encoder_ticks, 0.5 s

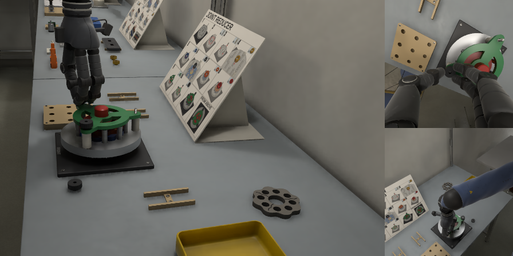R joints 0 133 16 136 -64 38 -124, 469 -405 119, 0 -1 -100, 10 -99 1, 16, tips 0 -20 177, 15 19 178, -15 18 178. Torso joints 411. Base. Camera 141 -1259 450, 56 72 -41, 81 -58 8
2043,3562,2234,3598,1322,2477,637,16,0,-20,177,15,19,178,-15,18,178,411,0,0,2048

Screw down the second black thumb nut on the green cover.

2032,3551,2253,3590,1301,2479,1247,1,0,-11,173,15,11,175,-15,10,175,409,0,0,2048
